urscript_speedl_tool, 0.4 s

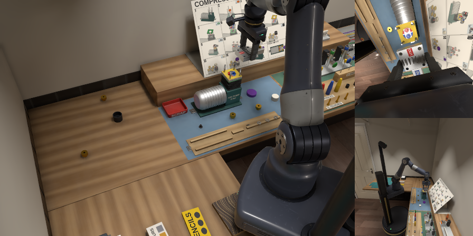R 267 744 1098, 0 100 1, -43 -1 90, 58. Base. Camera 964, 0 71 71, 100 -1 0

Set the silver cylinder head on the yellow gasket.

speedl(in_tool([0.115, -0.007, 0.043, 0.00, -0.01, 0.07]), a=5)
rq_move(144)
set_base([0.000, 0.000, 0.000])
